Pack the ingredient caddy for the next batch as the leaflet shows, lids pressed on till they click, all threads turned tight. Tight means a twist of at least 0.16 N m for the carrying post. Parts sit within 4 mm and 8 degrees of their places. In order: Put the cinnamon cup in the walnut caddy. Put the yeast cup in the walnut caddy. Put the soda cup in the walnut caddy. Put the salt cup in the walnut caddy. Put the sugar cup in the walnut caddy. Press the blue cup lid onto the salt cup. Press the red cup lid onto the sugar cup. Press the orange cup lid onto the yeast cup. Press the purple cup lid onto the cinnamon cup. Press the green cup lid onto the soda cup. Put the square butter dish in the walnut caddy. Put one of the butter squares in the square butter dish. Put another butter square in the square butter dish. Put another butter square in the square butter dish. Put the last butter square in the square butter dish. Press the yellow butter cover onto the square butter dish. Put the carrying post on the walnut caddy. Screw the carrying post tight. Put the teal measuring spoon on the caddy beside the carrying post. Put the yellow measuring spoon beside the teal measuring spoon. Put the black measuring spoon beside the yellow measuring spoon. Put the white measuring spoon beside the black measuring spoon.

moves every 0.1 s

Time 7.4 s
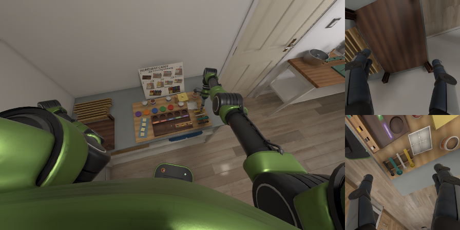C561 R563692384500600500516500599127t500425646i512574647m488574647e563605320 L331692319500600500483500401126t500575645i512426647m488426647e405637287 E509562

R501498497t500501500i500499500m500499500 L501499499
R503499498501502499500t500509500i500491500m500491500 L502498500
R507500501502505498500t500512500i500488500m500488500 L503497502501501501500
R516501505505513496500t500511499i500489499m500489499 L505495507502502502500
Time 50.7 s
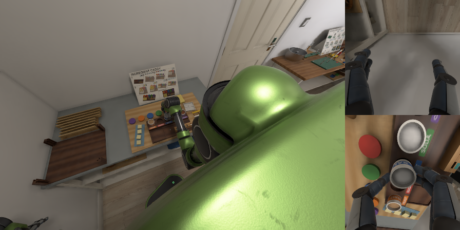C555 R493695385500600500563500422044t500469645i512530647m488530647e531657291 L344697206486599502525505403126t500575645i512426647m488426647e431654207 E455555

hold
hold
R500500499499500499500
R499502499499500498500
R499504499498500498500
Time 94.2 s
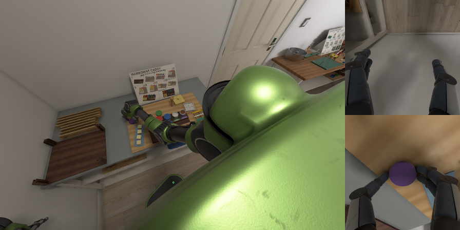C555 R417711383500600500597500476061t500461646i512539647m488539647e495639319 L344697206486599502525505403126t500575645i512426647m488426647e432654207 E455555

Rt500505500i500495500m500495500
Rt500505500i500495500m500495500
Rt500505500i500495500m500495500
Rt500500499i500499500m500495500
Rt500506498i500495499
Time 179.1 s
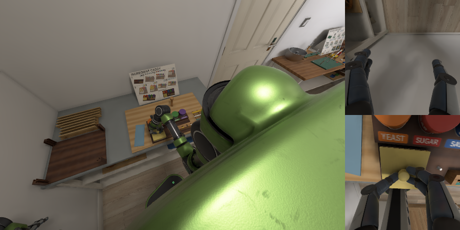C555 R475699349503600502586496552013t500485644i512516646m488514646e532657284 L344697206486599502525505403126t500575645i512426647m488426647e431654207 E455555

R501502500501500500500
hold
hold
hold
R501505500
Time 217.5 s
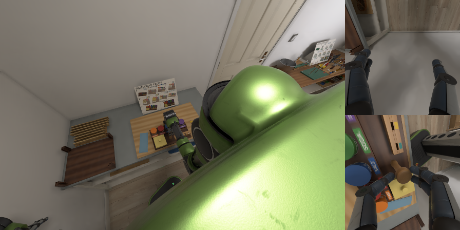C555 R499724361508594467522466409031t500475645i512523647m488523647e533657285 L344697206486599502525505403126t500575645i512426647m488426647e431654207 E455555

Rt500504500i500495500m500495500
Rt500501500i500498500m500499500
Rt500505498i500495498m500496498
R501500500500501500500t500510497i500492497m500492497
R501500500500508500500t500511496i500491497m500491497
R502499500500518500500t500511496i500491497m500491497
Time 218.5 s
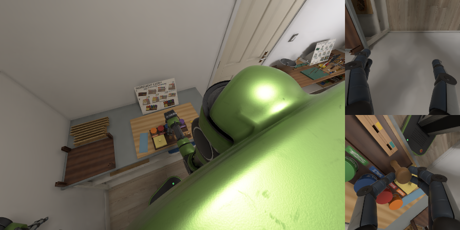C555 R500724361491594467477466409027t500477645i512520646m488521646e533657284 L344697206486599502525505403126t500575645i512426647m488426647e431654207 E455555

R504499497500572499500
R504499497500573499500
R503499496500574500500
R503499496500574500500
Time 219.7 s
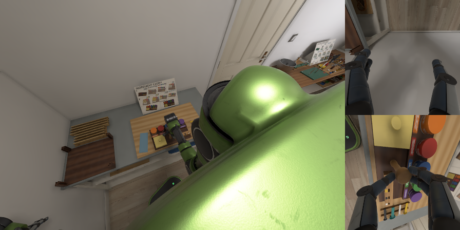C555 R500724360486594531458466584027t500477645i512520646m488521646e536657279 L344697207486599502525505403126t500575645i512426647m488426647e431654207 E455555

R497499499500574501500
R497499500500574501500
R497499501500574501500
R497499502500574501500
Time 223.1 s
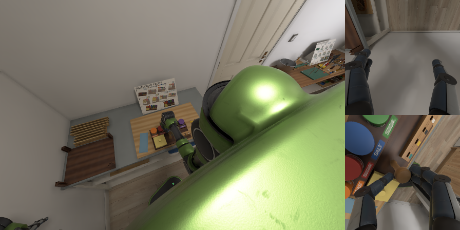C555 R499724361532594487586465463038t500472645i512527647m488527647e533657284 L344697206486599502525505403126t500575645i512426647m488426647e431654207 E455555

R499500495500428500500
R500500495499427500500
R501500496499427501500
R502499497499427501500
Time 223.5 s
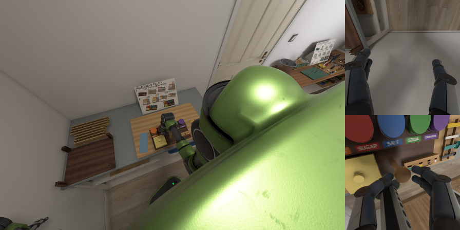C555 R499724360532594514586465537039t500472645i512527647m488527647e534657282 L344697206486599502525505403126t500575645i512426647m488426647e431654207 E455555

R503499497499427501500
R503500497499427500500
R504500497499426500500
R504500498499426500500
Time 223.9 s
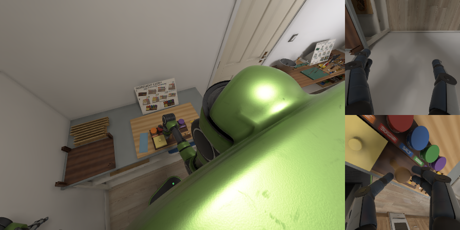C555 R499724360512594533531465588039t500472645i512527647m488527647e535658280 L344697206486599502525505403126t500575645i512426647m488426647e431654207 E455555

R504499499499427500500
R505500499499427500500
R504500500499427500500
R504500500499426500500
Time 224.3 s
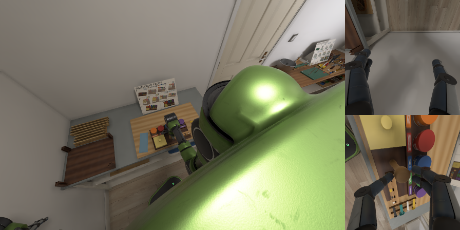C555 R500724360484594531457465584039t500472645i512527647m488527647e536657279 L344697207486599502525505403126t500575645i512426647m488426647e431654207 E455555

R504500501499426500500
R504500502500426500500
R503499502500427499500
R503499503500427499500
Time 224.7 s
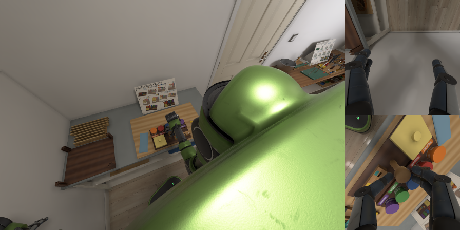C555 R500724360466594509410465526039t500472645i512527647m488527647e535658280 L344697206486599502525505403126t500575645i512426647m488426647e431654207 E455555

R502499503500427499500
R501500503500426500500
R500500503500426500500
R499500503501426500500
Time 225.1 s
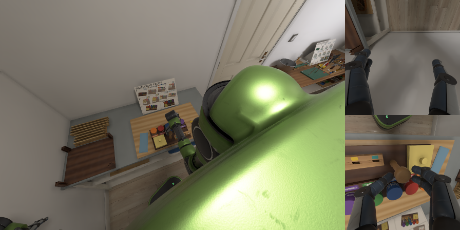C555 R500724361470594481420465452039t500472645i512527647m488527647e534657282 L344697206486599502525505403126t500575645i512426647m488426647e431654207 E455555

R499499503501427500500
R498499502501427500500
R498499501501429500500
R498500501501433500500
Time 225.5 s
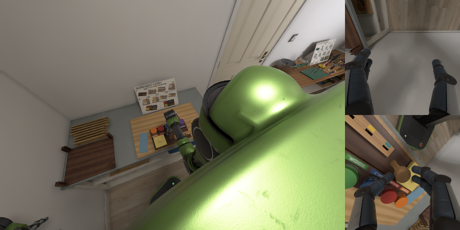C555 R499724361493594466479465409039t500472645i512527647m488527647e533657284 L344697206486599502525505403126t500575645i512426647m488426647e431654207 E455555

R499500501501445500500
R499499500501460500500
R500499500501477501500
R500499500500489501500
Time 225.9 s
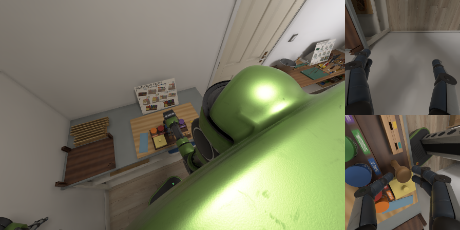C555 R499724361508594467520466408039t500472645i512527647m488527647e533657285 L344697206486599502525505403126t500575645i512426647m488426647e431654207 E455555

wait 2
R501500499500500500500
hold
Rt500504501i500494500m500495500
R501500499
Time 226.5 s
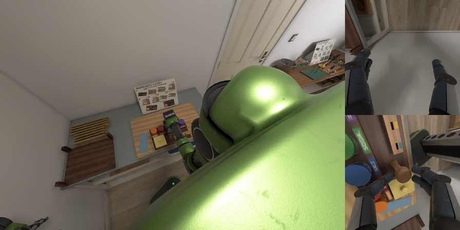C555 R499724361508594467522466409037t500473645i512526647m488526647e533657285 L344697206486599502525505403126t500575645i512426647m488426647e431654207 E455555

Rt500505500i500494500m500495500
Rt500506500i500494500m500495500
Rt500501500i500499500m500495500
Rt500503499i500497499m500498499
Rt500508497i500493497m500495498
Rt500513496i500490497m500492497
R501500500500504500500t500513496i500490497m500491497
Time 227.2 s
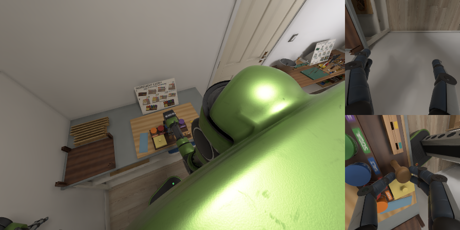C555 R499724361508594467522466409027t500477645i512521647m488521646e533657285 L344697206486599502525505403126t500575645i512426647m488426647e431654207 E455555

R502500500500511500500i500490497
R503500499500524500500m500491497
R504500499500540500500
R504500499500554500500
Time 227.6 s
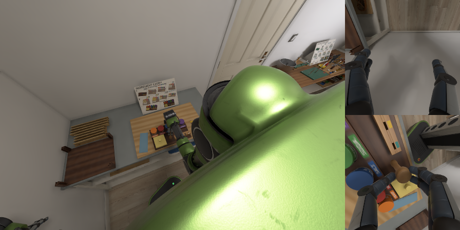C555 R499724361501594466502466406027t500477645i512521647m488521646e533657285 L344697206486599502525505403126t500575645i512426647m488426647e431654207 E455555

R505500498500564500500
R505500497500569500500
R505500497500571500500
R504500496500571499500
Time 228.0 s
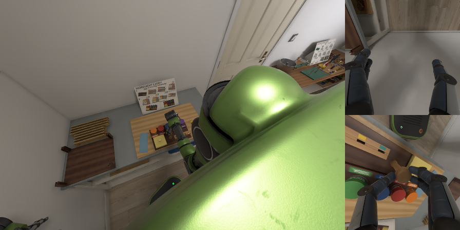C555 R500724361477594474439466429027t500477645i512521647m488521646e534657282 L344697206486599502525505403126t500575645i512426647m488426647e431654207 E455555

R503500496500571499500
R502500495499571499500
R501500495499571500500
R500500495499571500500
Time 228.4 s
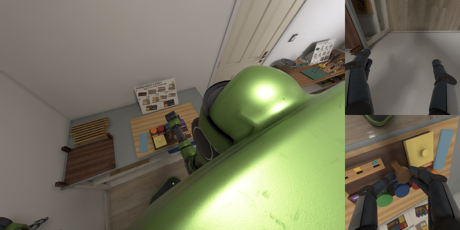C555 R500724360466594498406466494027t500477645i512521647m488521646e535658280 L344697206486599502525505403126t500575645i512426647m488426647e431654207 E455555

R500500495500571500500
R499500496500572500500
R498500496500572500500
R497500497500571500500
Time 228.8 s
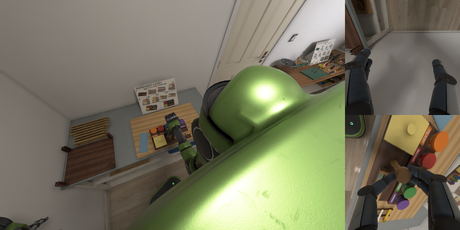C555 R500724360475594524430466563027t500477645i512521647m488521646e535658279 L344697207486599502525505403126t500575645i512426647m488426647e431654207 E455555

R497500498500571501500
R497500499500571501500
R496500499500571501500
R496500500500571501500
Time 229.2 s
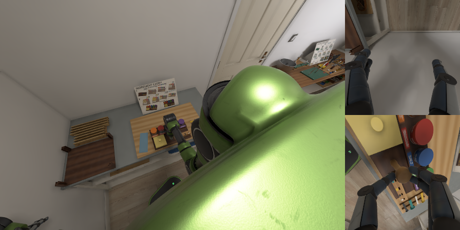C555 R499724360499594535495465594027t500477645i512521647m488521646e535658279 L344697207486599502525505403126t500575645i512426647m488426647e431654207 E455555

R496500501500572501500
R497500502500572501500
R498500503500572501500
R498500503501570501500
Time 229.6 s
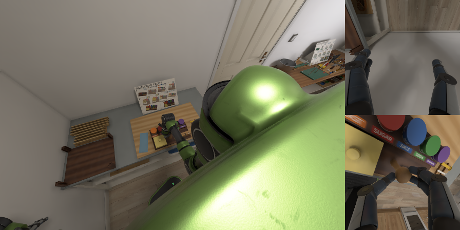C555 R499724360524594525563465569027t500477645i512521647m488521646e534658281 L344697207486599502525505403126t500575645i512426647m488426647e431654207 E455555

R499500504501568501500
R499500503501560501500
R500500503501547501500
R501500502501531501500
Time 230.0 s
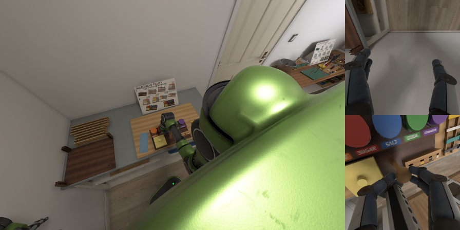C555 R498724360534594504593466513027t500478645i512521647m488521646e534657283 L344697207486599502525505403126t500575645i512426647m488426647e431654207 E455555

R501500501
hold
hold
hold
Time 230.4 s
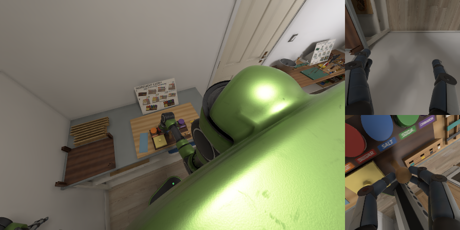C555 R498724361534594500594466499027t500478645i512521647m488521646e534657283 L344697207486599502525505403126t500575645i512426647m488426647e431654207 E455555

hold
R501500500500504499500t500518493i500485495m500486495
R501500500500510499500t500523490i500482493m500482494
R501500501500519500500i500481493
R502499501500526500500
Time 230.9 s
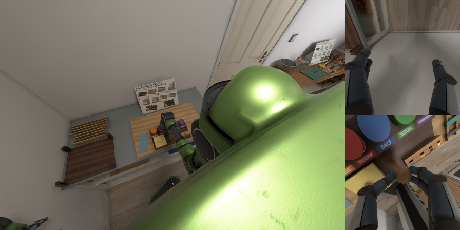C555 R498725361534594497594466491025t500479645i512521647m488521646e533657283 L344697206486599502525505403126t500575645i512426647m488426647e431654207 E455555

R502499502500533500500m500482493
R502499502500536500500
R502499502500538500500
R503499502500539500500
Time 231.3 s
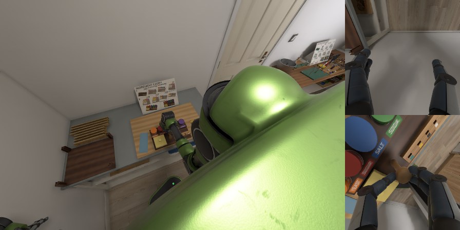C555 R498724361530594484584466458025t500479644i512520647m488521646e533657284 L344697206486599502525505403126t500575645i512426647m488426647e431654207 E455555

R503500501500538499500
R503500501501536499500
R502500500501530499500
R502500499500522499500t500520492m500480492
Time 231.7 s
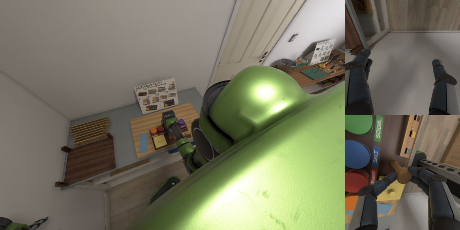C555 R499724362522594474561466428023t500480644i512519646m488522647e533657284 L344697206486599502525505403126t500575645i512426647m488426647e431654207 E455555

R501500498500514499500
hold
Rt500519493i500485494m500477491
hold
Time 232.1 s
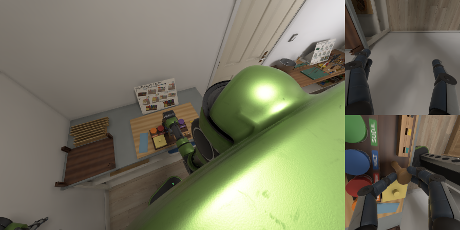C555 R499724362519594473552467422023t500481643i512517646m488523647e533657284 L344697206486599502525505403126t500575645i512426647m488426647e431654207 E455555

hold
R499500497499500500500t500514495i500489496m500482494
R499499497t500505499i500496499m500494499
Rt500499500i500501500m500501500
Rt500498500i500502500m500502500
R498499497499495500500t500497500i500503500m500503500
